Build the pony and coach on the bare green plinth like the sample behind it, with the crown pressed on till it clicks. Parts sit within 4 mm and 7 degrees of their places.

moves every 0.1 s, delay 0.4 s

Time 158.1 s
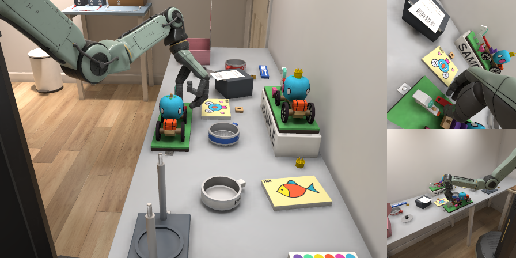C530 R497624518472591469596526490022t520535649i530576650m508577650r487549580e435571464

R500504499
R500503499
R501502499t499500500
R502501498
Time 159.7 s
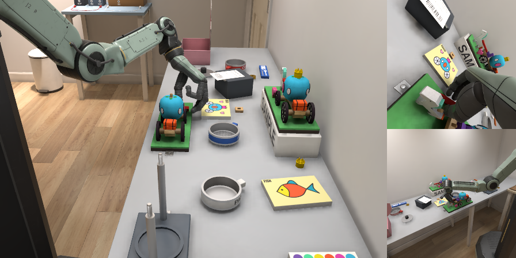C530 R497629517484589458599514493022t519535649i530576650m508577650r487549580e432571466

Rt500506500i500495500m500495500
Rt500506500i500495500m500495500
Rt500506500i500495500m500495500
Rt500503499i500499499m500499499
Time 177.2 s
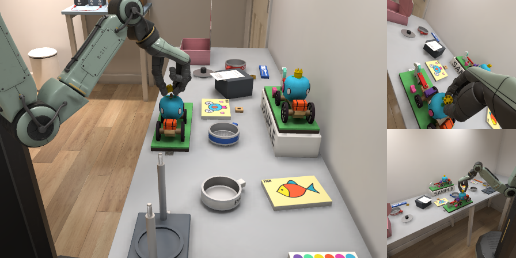C530 R486601490498600498591503542013t519536649i531570650m508567649r487550573e412592425

R500506500
Rt501505499
R499506499499500501500t501507498m500499500
Rt501508498r500500499
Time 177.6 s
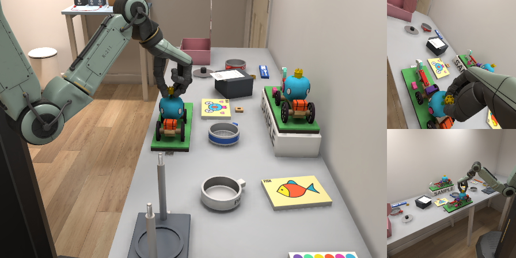C530 R486602490495600494589507544013t519536649i531570650m508567649r487550573e414592426

Ri499497499r500501498
R499505500t502509498i499496499m500499500r500501497
R499502500r500501497
R499499499m500499499
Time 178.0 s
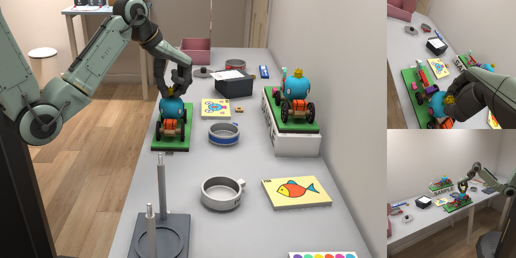C530 R486603490496600495589506544013t519535649i531569650m508567649r487550573e413592426

R500496499t502508498i499495498r500501498
R500494500t502506499
Rt502503500i499495499m500501501r500500501
R500498500t502502500i499495499m500502501r500499503
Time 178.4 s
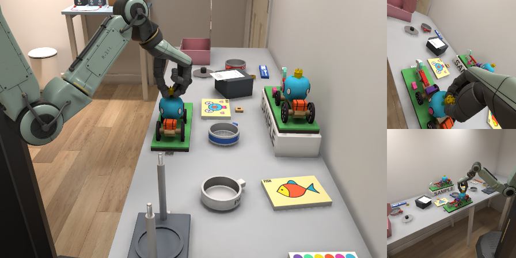C530 R486603490495600494589507544012t518537649i531569650m508566649r487551569e414592426

Rt502503499r500499504
Ri499496498r500499503
R500499500
R500492500
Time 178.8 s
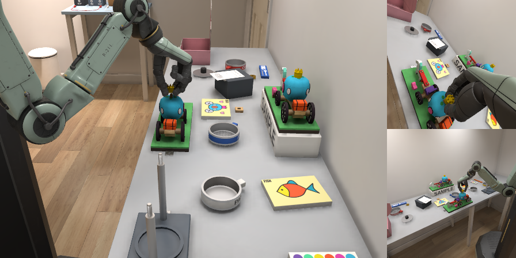C530 R486601490495600494589507544012t518537649i531570650m508565648r487552568e414592427

R501485498
R507488490
R513496481
R520507472501500500500
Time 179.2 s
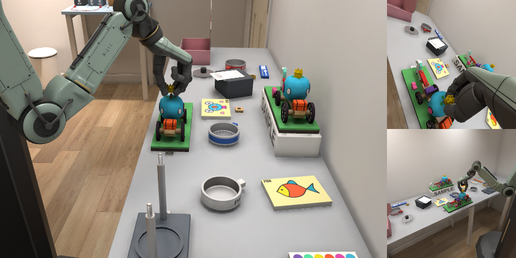C530 R486601490495600494589507544013t519536649i531570650m508567649r487550572e415592427

R525515465501500499500
R522520459502500498500
R514520456502500498500t501506499m500499500
R503520455501500498500t501507499i500495499r500500499
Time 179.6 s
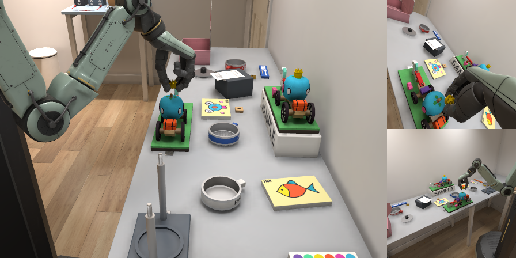C530 R489597486495600494589507544013t519536649i531570650m508567649r487550572e417591428

R495522455501500498500t501507498m500498499r500501498
R490527458501500498500t501507498i499494498r500501497
R489532465501500498500r500501497
R492540477501500498500t502507499i498492498m500498500
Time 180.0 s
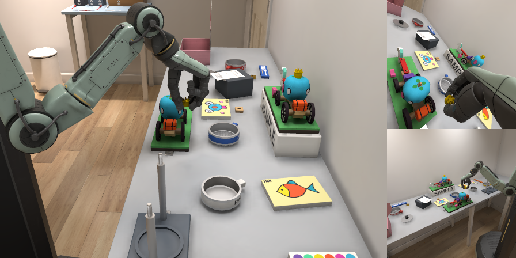C530 R498604469496600497589505545013t519536649i531570650m508567649r487550572e412593419

R497544488
R499537495
R500526499
R500516501
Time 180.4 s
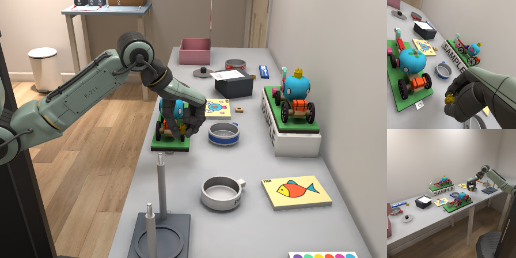C530 R495616451499600499589501545011t518538648i531570650m508565648r487551569e396595410

R499509501t502506499i499494498m500501500
R499505500501500500500t502504499i499495498m500502500r500499502
Rr500499503
R501501500r500499503
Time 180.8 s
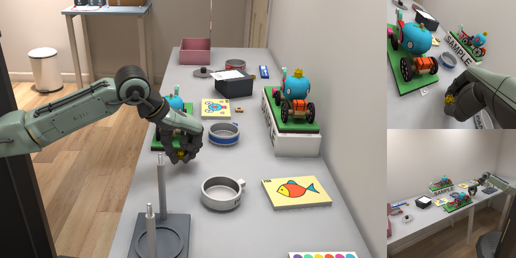C530 R494631447500600499589501545010t518537649i531570651m508564648r487551568e389594408

Rr500499502
hold
hold
Rt501503499i500498499
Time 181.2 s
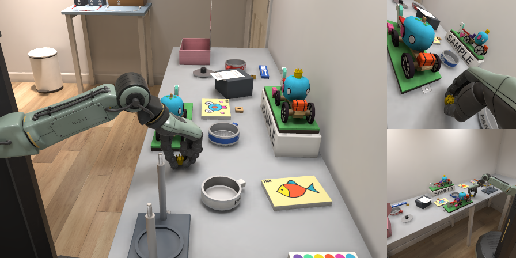C530 R494635448500600500589500545012t518537649i531569650m508565649r487550570e388594408

Rt499500500i500499500
Rt500499500i500501500m500501500
hold
Rt501499500i500501500m500502500
Rt501499500i500501500m500502500
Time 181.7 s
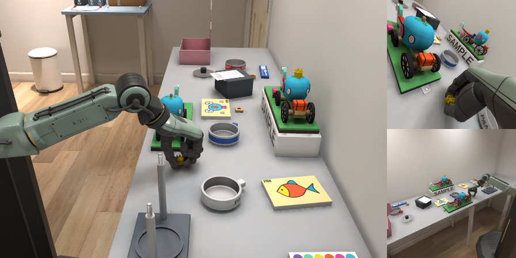C530 R494635448500600500589500545012t518536649i531570650m508566649r487549572e388594408

Rt500495500i500505500m500506500
Rt501493500i499510500m500512501r500499504
Ri499509500m500512501r500499505
Rt501498500m500508501r500499505
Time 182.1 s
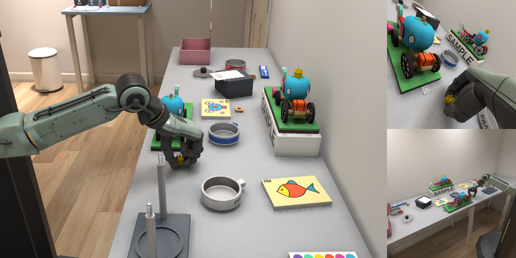C530 R494635448500600500589500545015t518535649i531571651m508567649r487549572e388594408

Rt501501500r500500504
Rt500502499
Rm500501500
Rt500501500
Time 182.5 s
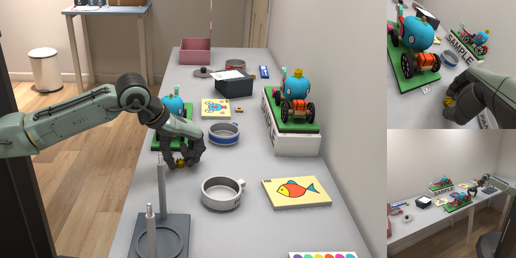C530 R494635448500600500589500545031t519529649i531580651m508578649r487548575e388594408

hold
hold
R498500500
R496499501
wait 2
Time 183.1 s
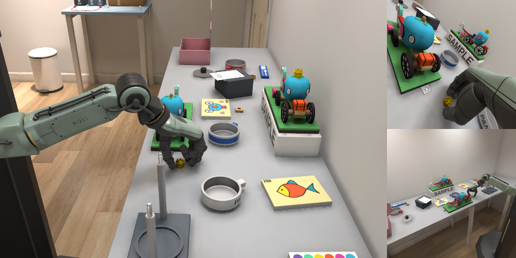C530 R494635448500600500589500545032t519530649i530581651m508582650r487548579e388594408

hold
Rt500504500i500494499m500497500
Rt500505500i500493499m500495500
Rt500505500i500494500
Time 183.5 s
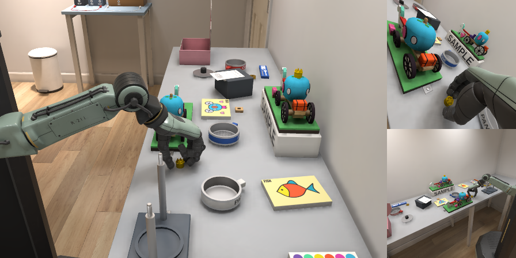C530 R493635448500600500589500545032t519530649i530581651m508582650r487548579e387594408

Rt500504500i500496500m500495500
Rt500504500i500495500m500495500
Rt500504500i500494500m500495500
Rt500499500i500500499m500495500
Ri500501499m500495500
